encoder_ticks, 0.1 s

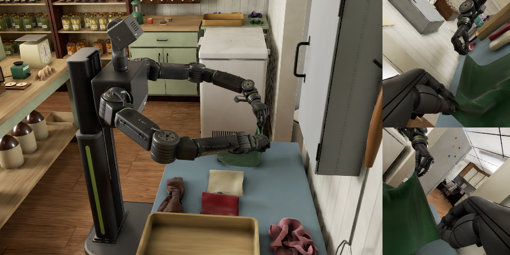R joints 76 42 -87 75 125 -25 -50, 660 -126 854, 27 35 -90, 54 71 45, 0, tips 13 38 102, 19 46 105, 4 44 104, -8 36 47, -19 35 43. L joints 76 36 -84 61 139 -42 -71, 665 118 854, 19 -40 -90, -38 81 -44, 0, tips 12 -35 106, 22 -43 106, 2 -39 106, -8 -36 47, -18 -35 43. Torso joints 618. Base. Camera 561 -1469 1675, -13 87 -47, 99 13 -3
2912,2531,1060,2903,3470,1760,1482,0,13,38,102,19,46,105,4,44,104,-8,36,47,-19,35,43,2907,2456,1096,2738,3634,1568,1238,0,12,-35,106,22,-43,106,2,-39,106,-8,-36,47,-18,-35,43,618,0,0,2048

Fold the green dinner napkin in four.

2917,2585,1039,3005,3484,1773,1474,0,14,43,101,19,42,104,5,42,103,-8,36,47,-18,35,43,2898,2517,1098,2832,3634,1579,1240,0,13,-53,100,18,-35,103,4,-32,102,-9,-35,47,-18,-35,43,618,0,0,2048
